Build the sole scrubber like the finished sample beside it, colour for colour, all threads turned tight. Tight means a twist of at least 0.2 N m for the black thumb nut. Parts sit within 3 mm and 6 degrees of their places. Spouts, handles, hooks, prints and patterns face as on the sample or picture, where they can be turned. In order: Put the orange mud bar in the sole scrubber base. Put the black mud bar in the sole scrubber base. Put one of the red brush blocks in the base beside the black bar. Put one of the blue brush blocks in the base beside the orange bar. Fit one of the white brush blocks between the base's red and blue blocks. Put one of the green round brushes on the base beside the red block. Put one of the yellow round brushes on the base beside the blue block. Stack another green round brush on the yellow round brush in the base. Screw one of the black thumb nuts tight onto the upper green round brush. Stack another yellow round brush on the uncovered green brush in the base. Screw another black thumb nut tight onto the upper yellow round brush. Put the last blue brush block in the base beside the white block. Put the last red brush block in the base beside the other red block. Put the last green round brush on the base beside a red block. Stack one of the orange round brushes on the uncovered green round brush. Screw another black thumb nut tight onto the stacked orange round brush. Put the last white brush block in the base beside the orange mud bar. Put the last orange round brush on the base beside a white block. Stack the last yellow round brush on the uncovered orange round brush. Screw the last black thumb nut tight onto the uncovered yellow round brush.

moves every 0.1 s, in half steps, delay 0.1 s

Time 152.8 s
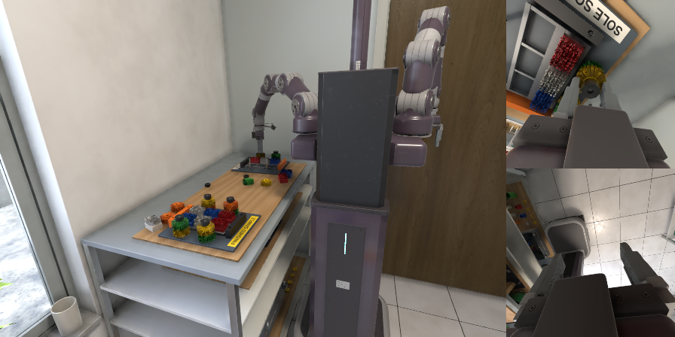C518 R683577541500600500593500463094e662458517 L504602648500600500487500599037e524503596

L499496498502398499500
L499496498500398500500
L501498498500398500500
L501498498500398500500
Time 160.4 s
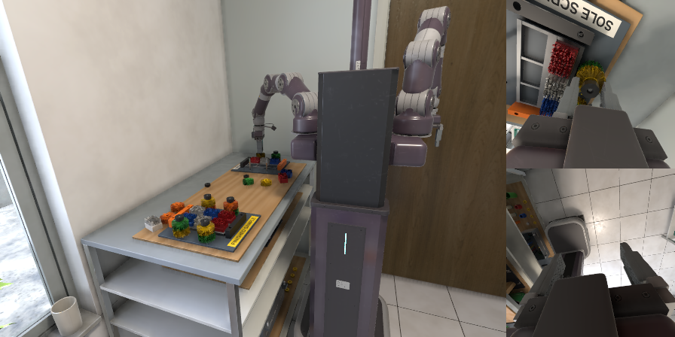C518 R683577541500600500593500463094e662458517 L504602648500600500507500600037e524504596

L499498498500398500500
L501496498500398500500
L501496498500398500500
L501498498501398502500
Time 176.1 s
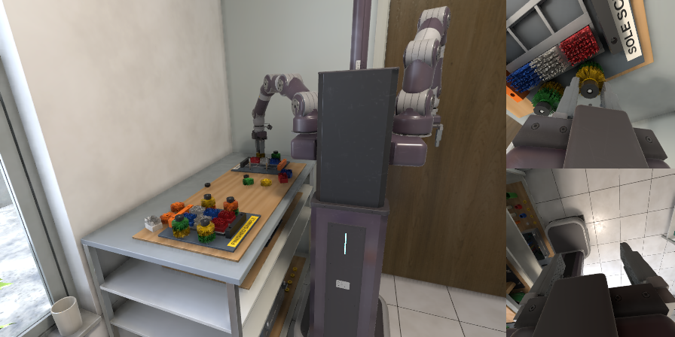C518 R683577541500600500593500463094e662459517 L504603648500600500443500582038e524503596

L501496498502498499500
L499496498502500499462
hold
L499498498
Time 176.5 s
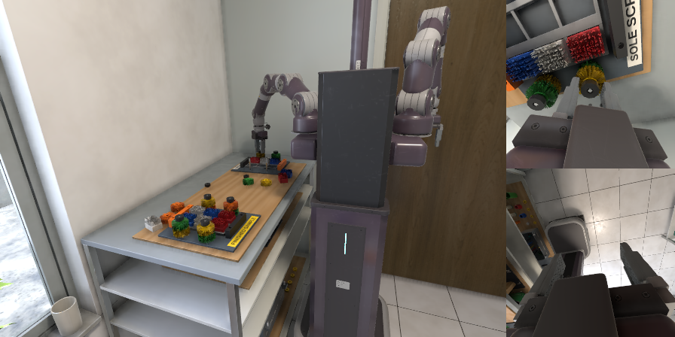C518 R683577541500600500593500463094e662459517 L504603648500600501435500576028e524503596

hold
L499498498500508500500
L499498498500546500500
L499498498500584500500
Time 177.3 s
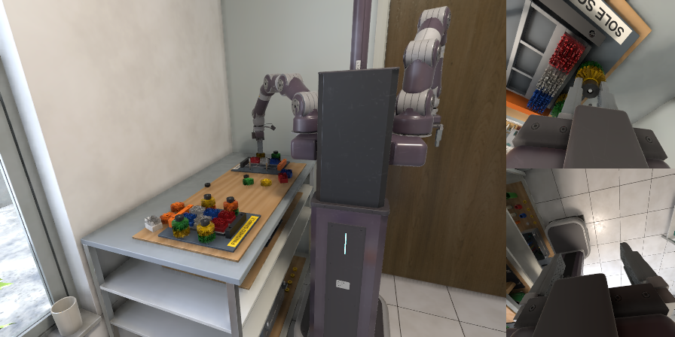C518 R683577541500600500593500463094e662459517 L504603648500600501504499600028e524503596

L501498498500604500500
L501498496502604499500
L501498496502604499500
L501498496502604499500
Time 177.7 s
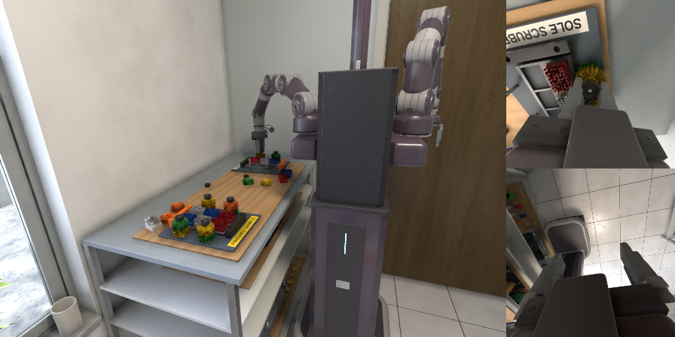C518 R683577541500600500593500463094e662459517 L504603648500600500575500566028e524503596

L501498496502606499500
L499498496502606499500
L499498496502604499500
L499498496502604499500
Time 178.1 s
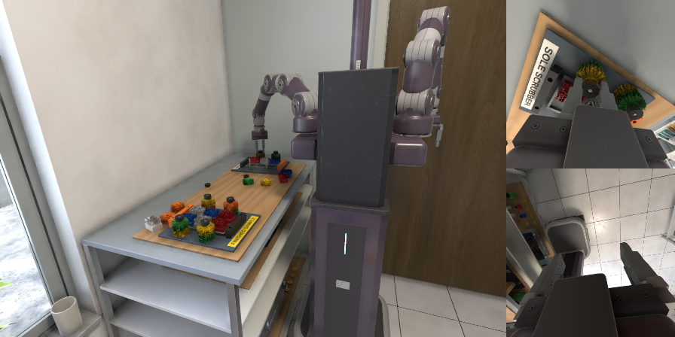C518 R683577541500600500593500463094e662458517 L505603648500600500600500491028e524503596

L499498496500606500500
L499500496500606500500
L499500496500606500500
L499500496500610500500
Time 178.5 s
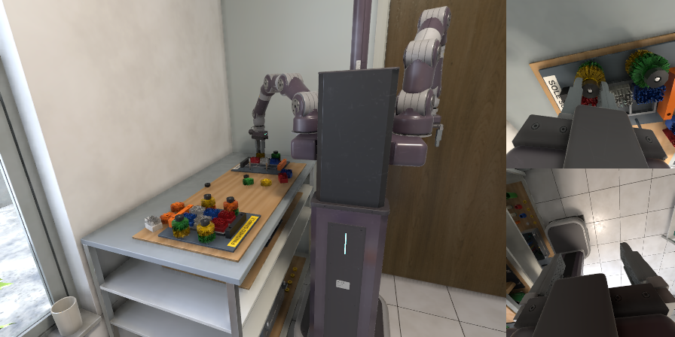C518 R683577541500600500593500463094e662458517 L505603648500600501564501424028e524503596

L499500498500610500500
L501500498500608500500
L501500498500610500500
L501500496500606500500
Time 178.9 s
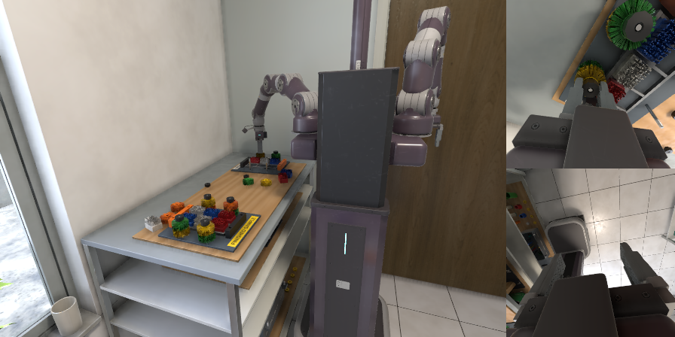C518 R683577541500600500593500463094e662459517 L504603648500600500491500400026e524504596

L501500496500570500500
hold
hold
hold
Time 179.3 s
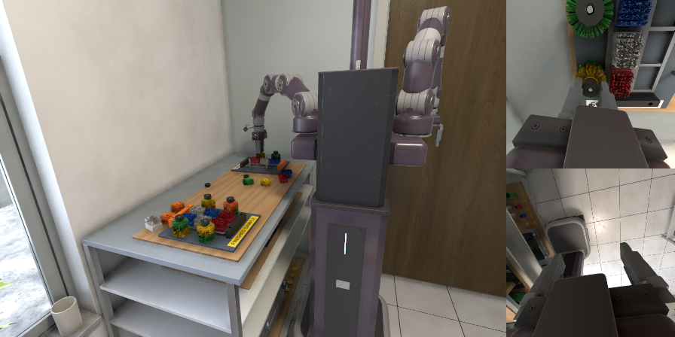C518 R683577541500600500593500463094e662459517 L504603648500600500446500416028e524504596

L501500496500506500510
L501500496500506500508
L501498498
hold
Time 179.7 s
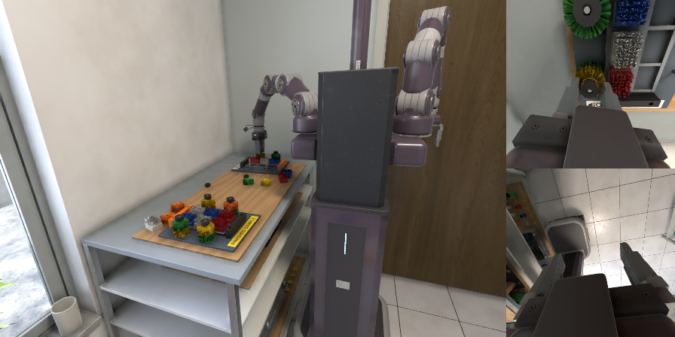C518 R683577541500600500593500463094e662459517 L504603648500600500445500417036e524504596

hold
hold
Re506496507 L499468498e500502500
L499444498
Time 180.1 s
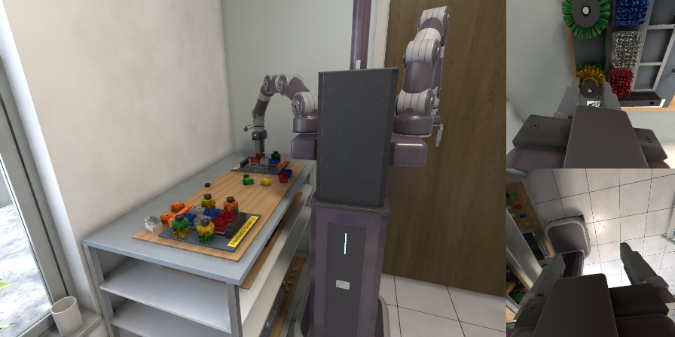C518 R683577541500600500593500463094e662459517 L504603648500600500444500417036e524504596

L501456498
L503484495
hold
hold
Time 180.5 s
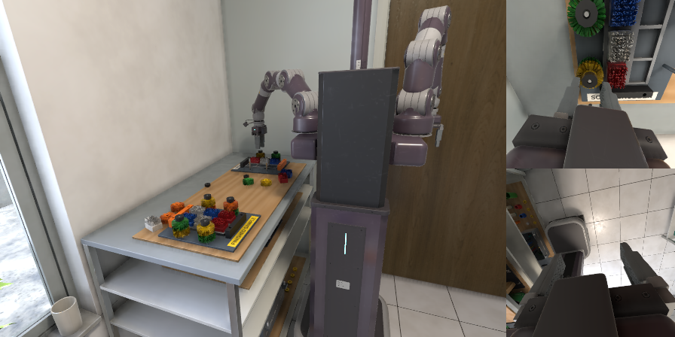C518 R683577541500600500593500463094e663458517 L504596647500600500444500417036e525500594

B499500500
B492500500
B478500500
B463500500
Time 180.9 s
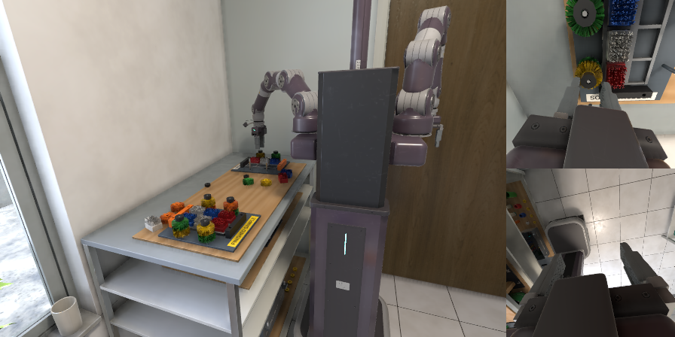C518 R683578540500600500593500463094e662458516 L504596646500600500444500417036e524500593

B452501499
B446501499
B444500500
B448500500
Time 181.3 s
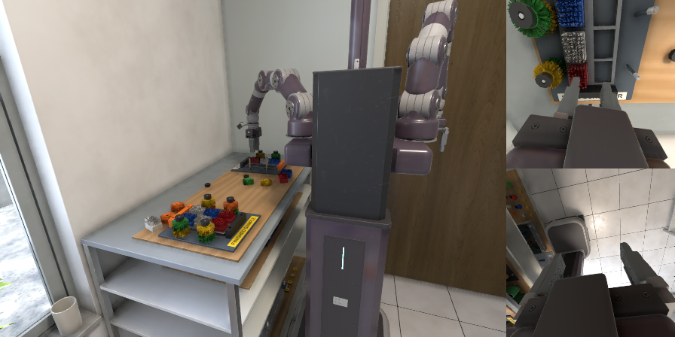C518 R674577518501600501593500463094e654458497 L495595625500600501444501417036e517499574

B457500500
B470500500
B485500500
hold
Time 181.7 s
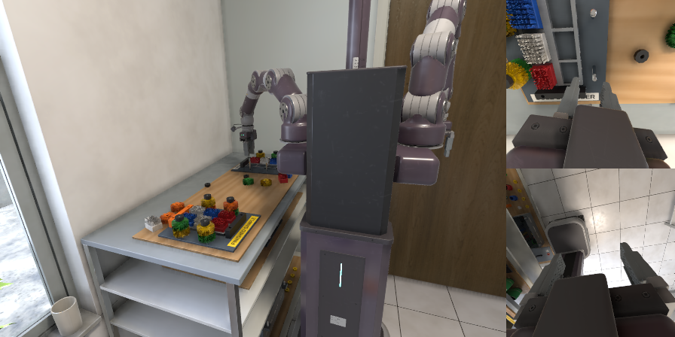C518 R667577502501600501593500463094e647458480 L489595609501600501444501417036e510500557

hold
hold
hold
hold
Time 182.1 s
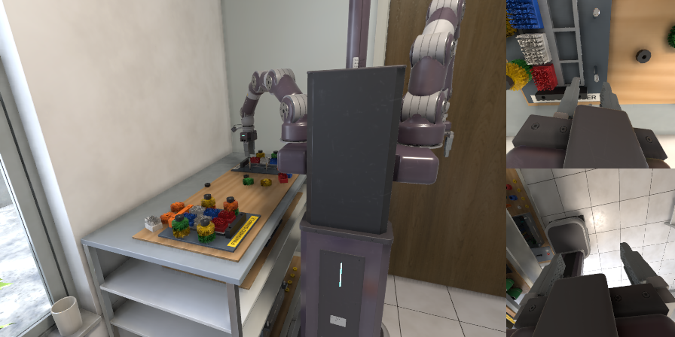C518 R668578504500600500593500463094e647458479 L489596610500600500444500417036e510500556

L519486480500494500500
L545480469500486500500
L563482458500482500500
L573486449500478500530
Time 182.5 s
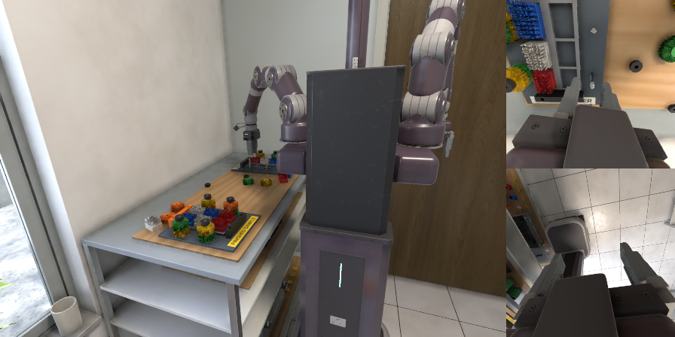C518 R668577503500600500593500463094e647458479 L495594605500600501450501414036e512495554

L578492445500476500500
L578496443498476501500
L578498443498476499500
L578500445499476498500
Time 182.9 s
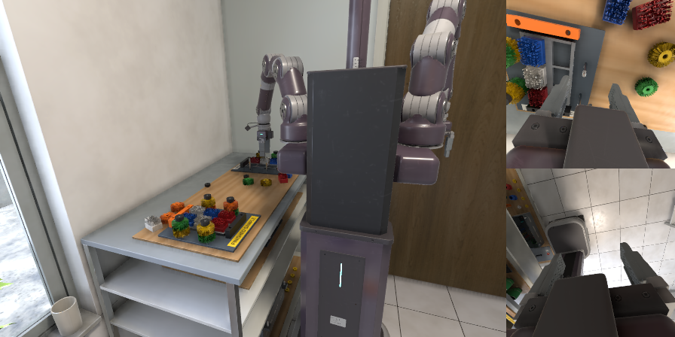C518 R668577503500600500593500463094e647458479 L512592594499600501466500406066e521485549

L576508446500476500500
L574518446498476501500
L570534452498478499500
L559548457499482498500
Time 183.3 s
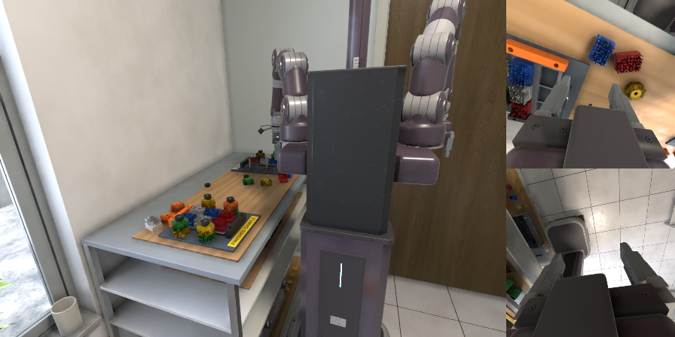C518 R668577503500600500593500463094e647458479 L529596583499600500484500401066e531480544

L537550469499488498500
L519544485499488498500
L507526494500452500500
L501508496500412500500
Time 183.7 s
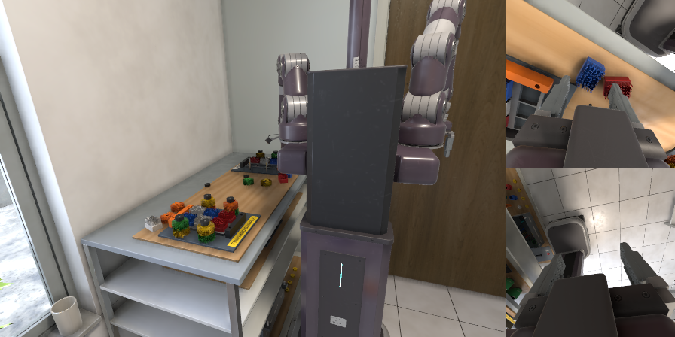C518 R668577503500600500593500463094e647458479 L536606578500600500499500400066e536486547

L499500498502396499500
L499498498502394499500
L499498498500392500500
L499498498500400500500
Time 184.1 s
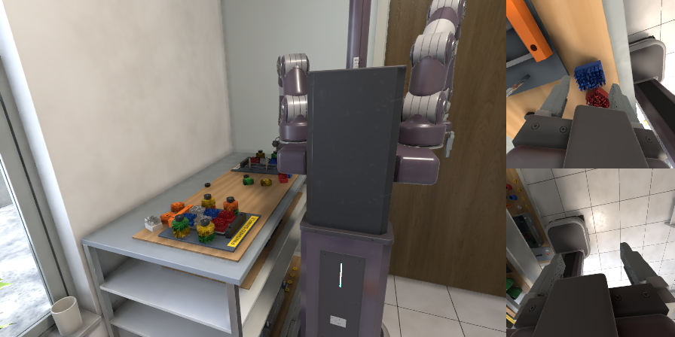C518 R668577503500600500593500463094e647458479 L536607578500600500570500429066e536487547

L499498498500438500500
hold
hold
hold
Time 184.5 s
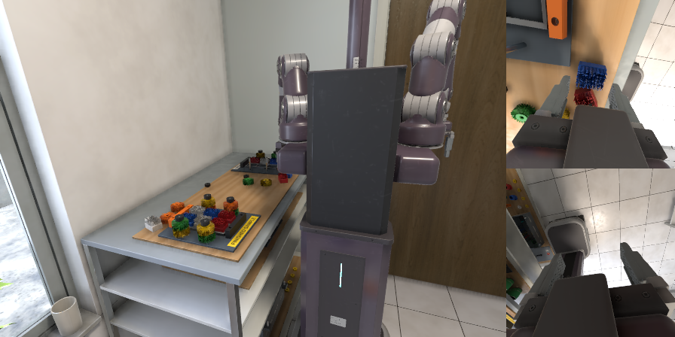C518 R668577503500600500593500463094e647458479 L536607578500600500592500460066e536487548

hold
L499498498500500500500
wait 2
L499514498
L499528498
L499534498
L500530500
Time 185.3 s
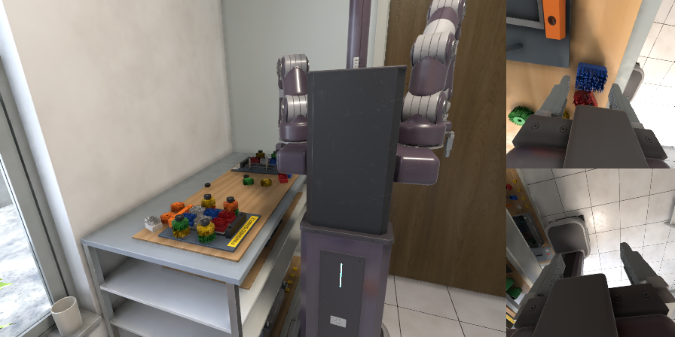C518 R668577503500600500593500463094e647458479 L536610578500600500592500460066e536489549

L501520498
L501510498
L499504498
hold
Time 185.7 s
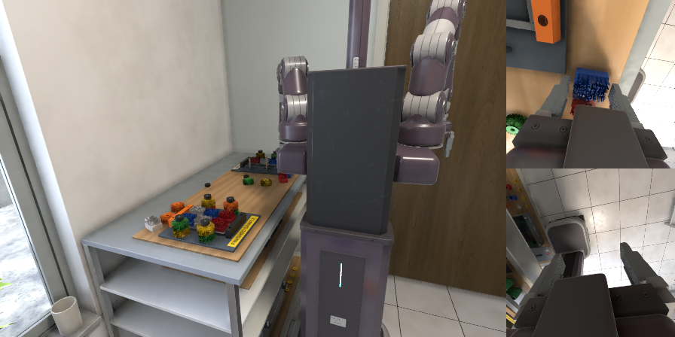C518 R668577503500600500593500463094e647458479 L536615578500600500592500460066e536494551

hold
L499498498500498500460
L499498498500498500460
L499498498500500500460
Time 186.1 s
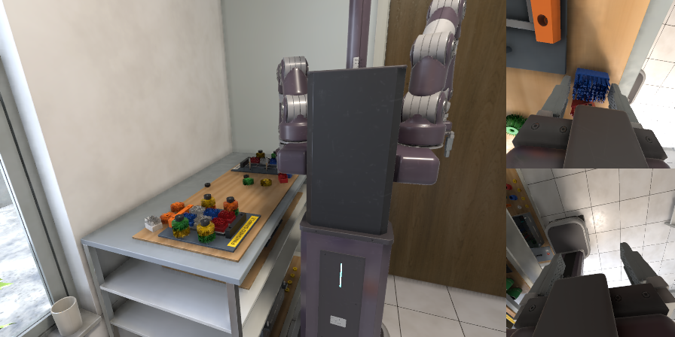C518 R668577503500600500593500463094e647458479 L536615578500600500592500460052e536494551

L499498498500500500490
L499498498500500500490
L499498498500500500490
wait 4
L500468500
L497436503
L487420514
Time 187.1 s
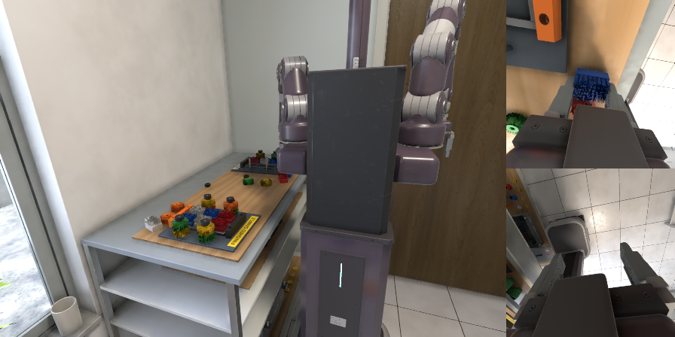C518 R668577503500600500593500463094e647458479 L536613578500600500592500460052e536492550

L474416528
L461426546
L449446562500498500500
L441468570
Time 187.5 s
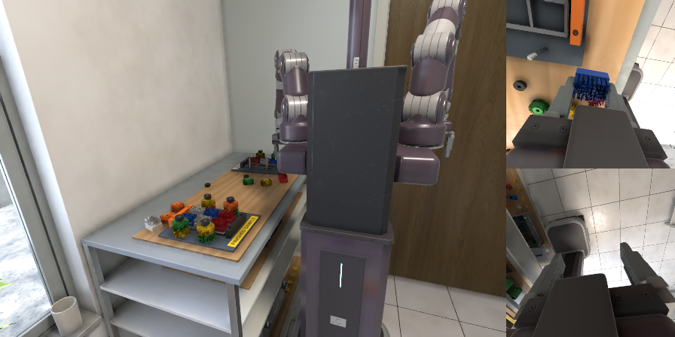C518 R668577502500600500593500463094e647458479 L531596584500600500592500460052e533481545

L435484574501498502500
L434496576501498502500
L436508576
L439522573502498501500
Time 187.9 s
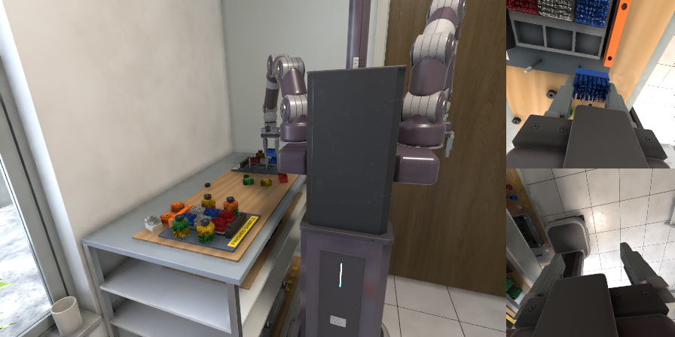C518 R668577503500600500593500463094e647458479 L517591601500600499592500462052e525486551

L445536565502498501500
L462546544
L479546522
L493526506
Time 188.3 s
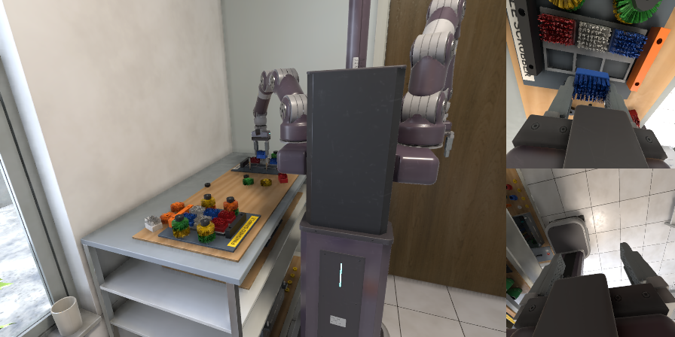C518 R668577503500600500593500463094e647458479 L506599614500600499593499463052e519502560

hold
L503500495
hold
hold
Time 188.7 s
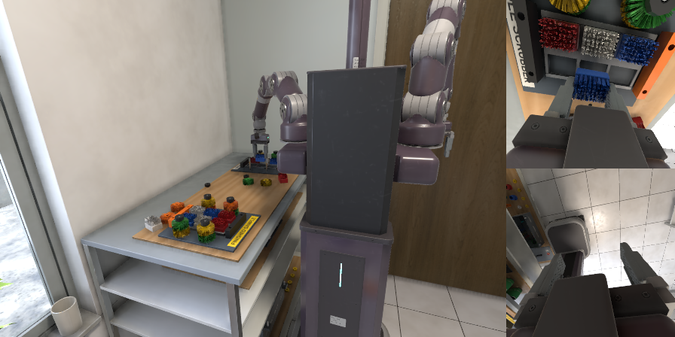C518 R668577503500600500593500463094e647458479 L505603615500600500593500463052e518505561

hold
L502516499500498500500
L504534499
L504530499
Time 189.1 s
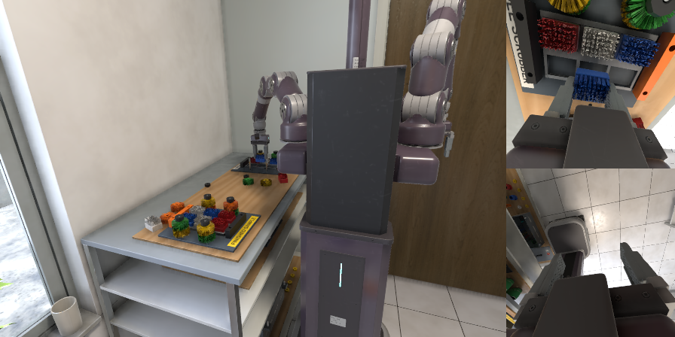C518 R668577503500600500593500463094e647458479 L505604615500600499593500463052e518507561

L502516499
L501510498
L499510496
L499512498
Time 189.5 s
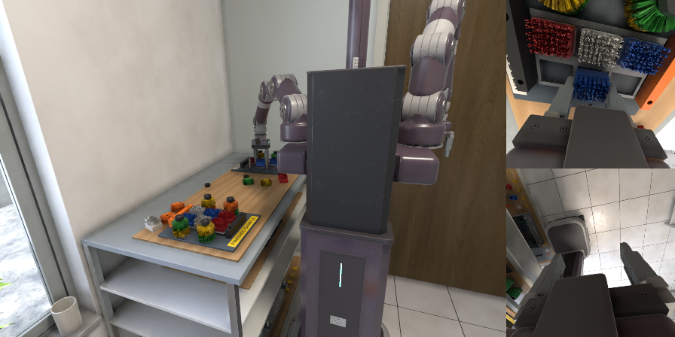C518 R668577503500600500593500463094e647458479 L505610616500600499593500464052e518511562

L499516498
L501526498
L501532496500500500500
L499530496
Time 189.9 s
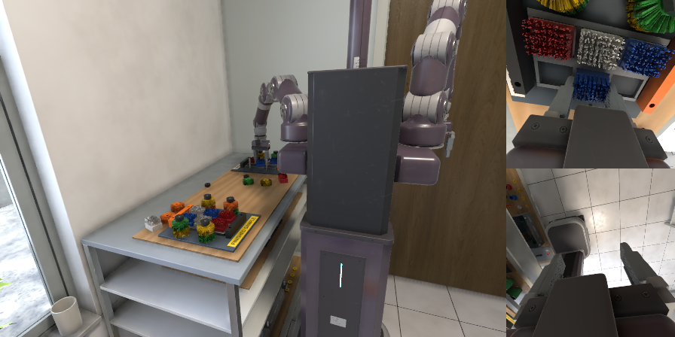C518 R668577502500600500593500463094e647458479 L505612616499600500593501464052e518513562

hold
L499514496
L499504496
L499500496
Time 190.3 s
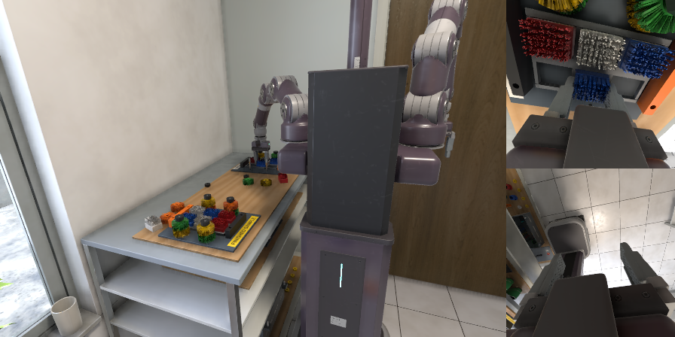C518 R668578502500600500593500463094e647458479 L505612616500600500593500464052e518513563

hold
hold
L499500496500500500510
L499500496500500500505
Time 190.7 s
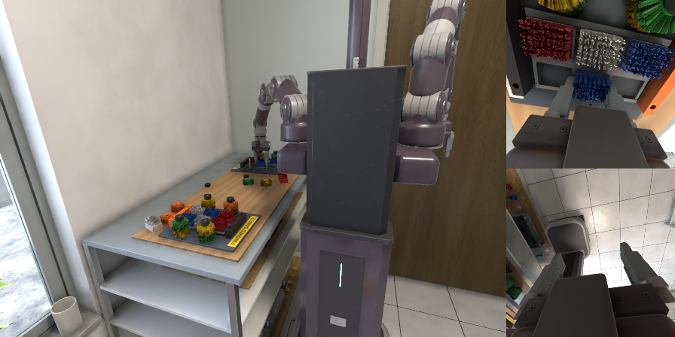C518 R668577503500600500593500463094e647458479 L505612616500600500593500464052e518513562

hold
hold
hold
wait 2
L501466498
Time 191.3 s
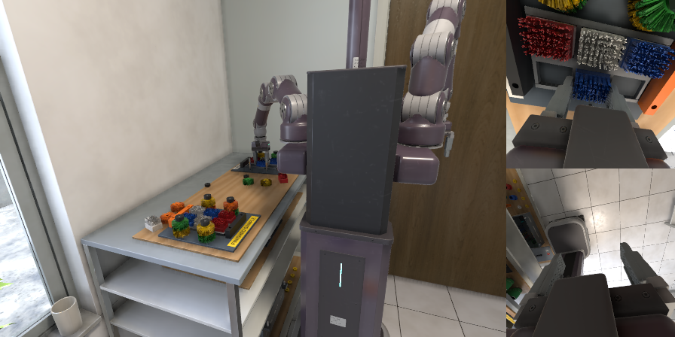C518 R668577503500600500593500463094e647458479 L505613616500600500593500464057e518513562

L504432493500498500500
L516424467502492501500
L529434438504484501500
L539456417506478498500
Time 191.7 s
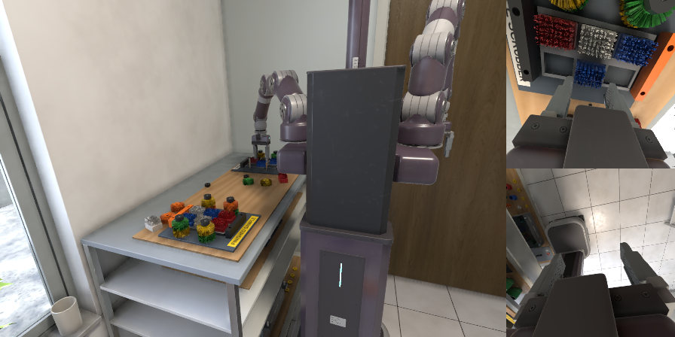C518 R668577503500600500593500463094e647458479 L506602613499600501594501466057e519501559

L544480405506476498497
L547494400506474498500
L549498399506474498500
L549498399506474498500
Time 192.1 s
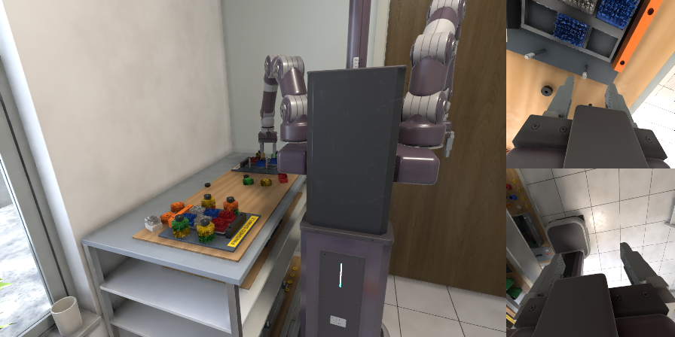C518 R668577503500600500593500463094e647458479 L516596593499600507599502483054e524484548

L547500400506474498500
L546514402505474496500
L542528410505478496500
Re501500502 L529542438503486497500e514522490
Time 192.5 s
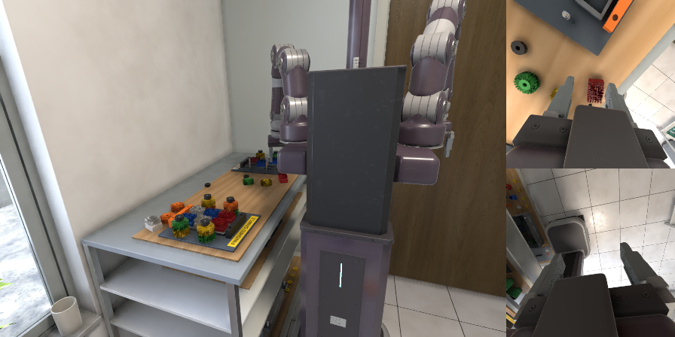C518 R668577503500600500593500463094e647458479 L526598572498599512600501503054e530477538

Re501500504 L514548469501492498500e507540496
L507530488e503528497
L503508495
hold
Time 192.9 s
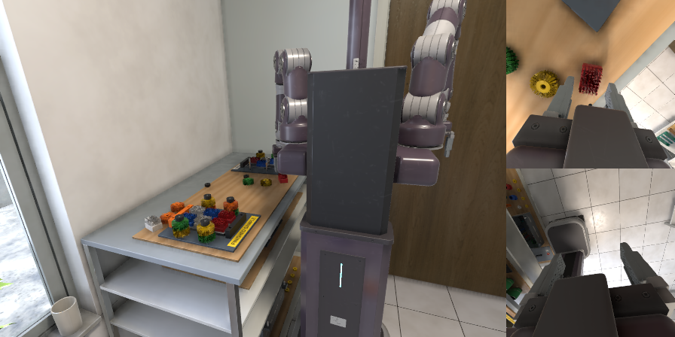C518 R668577503500600500593500463094e647458479 L530606564499599514599500511054e532483536

hold
Re501500502 L499514498e501516498
Re501500504 L499530498e499532498
Re501500504 L498534499e501534502
